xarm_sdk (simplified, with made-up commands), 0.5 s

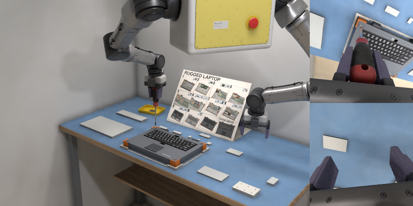R 172 -282 120, 14 -11 -98, -62 -79 0, 94. L 552 51 211, 0 0 -100, -74 -68 0, 31. Base. Camera -1161 608 829, 89 -29 -34, -31 -95 -1
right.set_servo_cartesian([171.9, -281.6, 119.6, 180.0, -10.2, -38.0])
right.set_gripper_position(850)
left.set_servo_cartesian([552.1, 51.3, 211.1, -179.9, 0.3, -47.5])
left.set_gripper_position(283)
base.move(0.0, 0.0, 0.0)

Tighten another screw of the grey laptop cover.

right.set_servo_cartesian([171.7, -281.8, 119.8, 179.9, -10.2, -37.9])
left.set_servo_cartesian([552.5, 53.8, 211.1, -179.8, 0.0, 18.4])
left.set_gripper_position(201)
base.move(0.2, 0.1, 0.0)
